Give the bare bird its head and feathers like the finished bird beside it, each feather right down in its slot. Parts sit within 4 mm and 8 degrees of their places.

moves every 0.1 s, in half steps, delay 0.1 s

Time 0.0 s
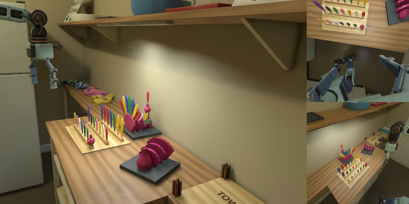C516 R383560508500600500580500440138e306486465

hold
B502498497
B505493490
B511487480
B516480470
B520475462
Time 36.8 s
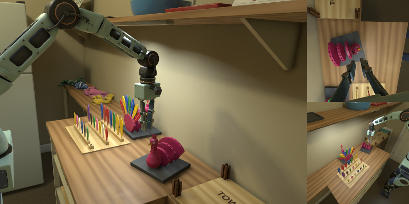C516 R494595493502600498430500429020e427488449

R410510558483508486500
R410510558481508485500
R408510560479510484500
R407510561479510484500
R410510561478510483500
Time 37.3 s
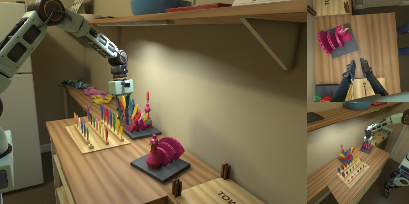C516 R469597510515597481424499435020e409487464

R410510561478510483500
R410512561479510484500
R411512559481510485500
R408512560481510485500
R407514561481508485500
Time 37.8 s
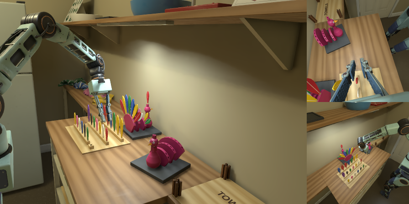C516 R445600527526588460418498443020e394500482

R410516561484508487500
R421524551488506490500
R440538540491504492500
R461540527493504496500
R476532515
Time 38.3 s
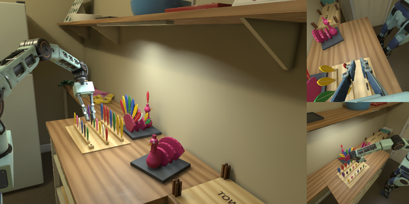C516 R423606542533578447415501448020e383524497

R487520508
R492512505
hold
hold
hold
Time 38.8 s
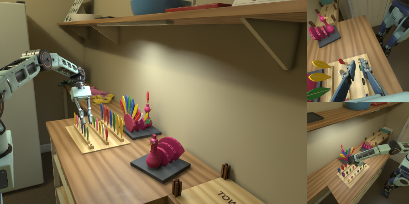C516 R419611544533577445414500449020e382532499

hold
hold
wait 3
R499522502
R499542502499498497500
R500554500
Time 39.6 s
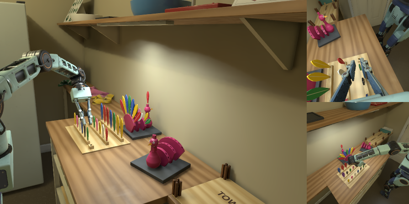C516 R418614544533577445414500449020e382533499

R499548502
R500538500
R502524501
R500510500
hold
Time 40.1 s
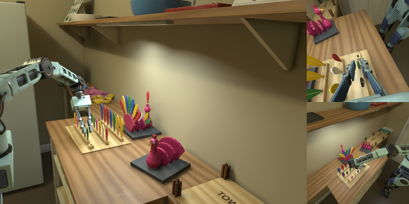C516 R419624544534576445414501448020e382541501

hold
R500500500500500500480
hold
hold
hold
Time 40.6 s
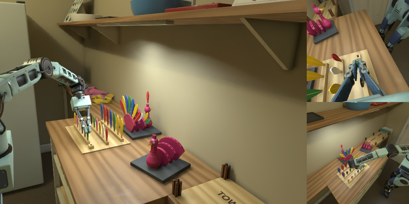C516 R418624544534576445414501448004e382540501

hold
hold
hold
R500492500
R500482500
R500468500
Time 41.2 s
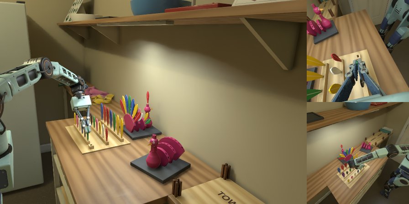C516 R418623544534577445414501448003e381539501

R504460498
R522456485
R543458471502500501500e524430482
R558466459506500506500e533414471
R565474452509498508500
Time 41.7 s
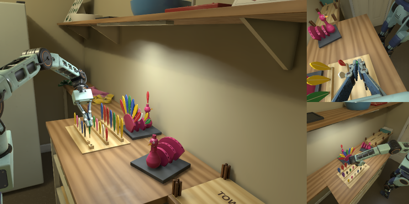C516 R423614541534577446414501448003e383528498

R564478449511496509500
R559482453511496509500
R547486464507496507500
R534492477505498503500
R517496489
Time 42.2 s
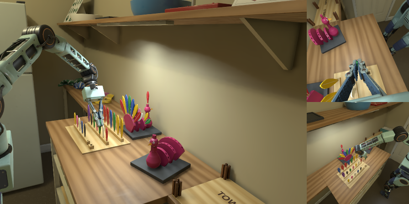C516 R439608528529584454416499446003e391508488

hold
R500500500500500500500
hold
hold
B501495500
B502486500
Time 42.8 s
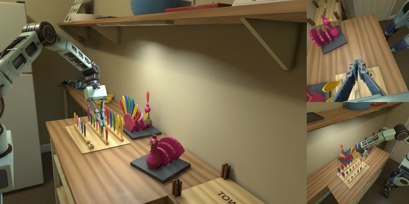C516 R442607527529585455416500446003e392506487

B504479500
B504478500
R500500500 B503483500
B502491500
hold
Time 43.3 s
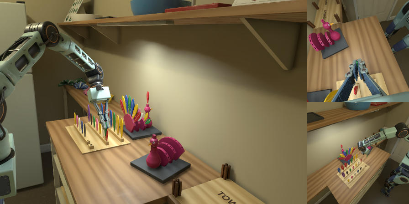C516 R448607520529585455416500446003e398506480

hold
hold
hold
hold
R520492494
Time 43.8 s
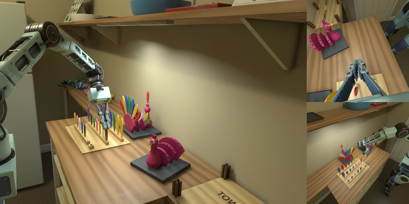C516 R448607520529585455416500446003e399506479

R544484488
R570476477506498506500
R587472469512496510500
R598470464519494515500
R596472463521494516500
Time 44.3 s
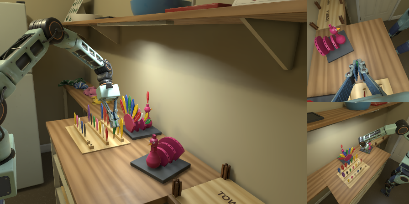C516 R462603515526587459417499444003e406501474

R596474463522492517500
R596478463522492517500
R598480459522492517500
R599484457523492520500
R599486457523492520500
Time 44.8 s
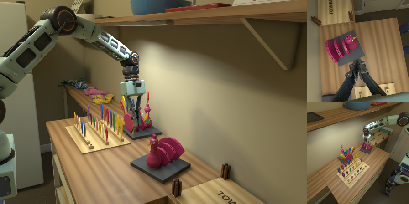C516 R488596504514597479421498438003e423494459

R599490457522492517500
R596498455522494517500
R596506453521494516500
R591518445519494515500
R583532442519494515500
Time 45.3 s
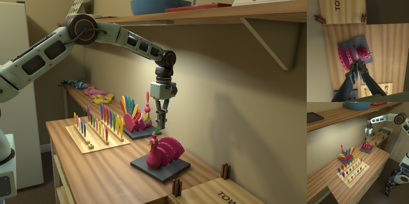C516 R517595489496600501427498432003e449505442

R570548441517494514500
R559562438517494511500
R543562449515496510500
R531554460510496507500
R519538479505498503500
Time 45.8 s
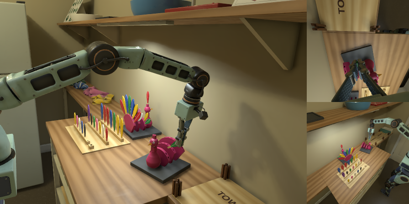C516 R532608475484598515430500428003e463521433

R509526489
R503516495
R499510497
R500504500
hold
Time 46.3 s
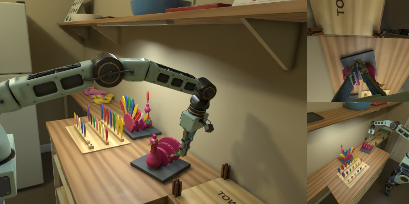C516 R534615471483597517431500428003e466528431

R500500500
hold
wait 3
R498502499
R496504499498500499500
R496506502
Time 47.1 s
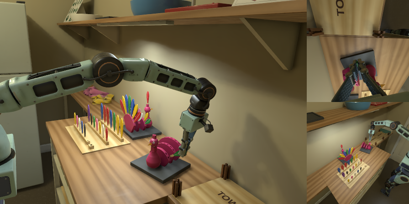C516 R534615471483597517431500428003e465527431

R495506504
R494508506
R494506506
R494506506
R494506506
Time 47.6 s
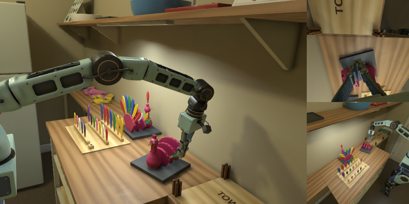C516 R533617472483597516431500428003e465526431

R494506506
R493504507
R493506507
R494506506
R495506504
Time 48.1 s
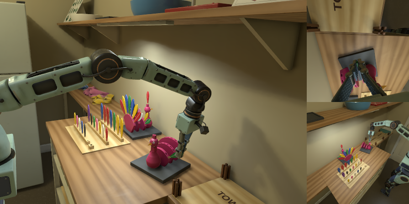C516 R531618474483597516431500428003e464525432

R495506504
R494506506
R494506506
R495504504
hold
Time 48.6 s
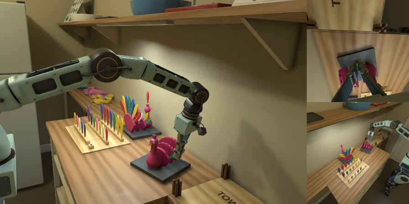C516 R529620475483597516431500428003e464524433

hold
R499502502500500500514
hold
hold
R500500500
